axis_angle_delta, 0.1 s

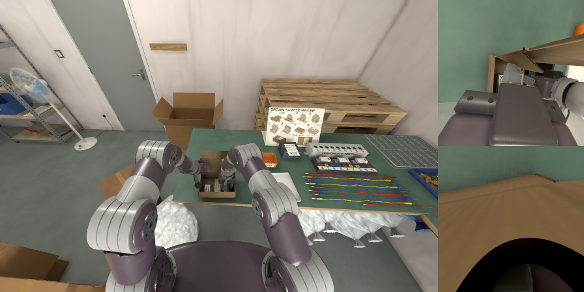R 496 -45 15, -1 0 -100, 0 -100 0, 49. L 534 89 122, 46 -29 -84, -7 -96 29, 0. Base. Camera 21 1 838, 71 0 -70, 0 -100 0

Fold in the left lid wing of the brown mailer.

right position: 0.0 0.0 -0.7; rotation: -0.61 0.77 -0.19 0.5; gripper: 4.9
left position: 1.3 -1.0 0.0; rotation: 0.89 0.45 -0.07 1.2
base: 0.0 0.0 0.0
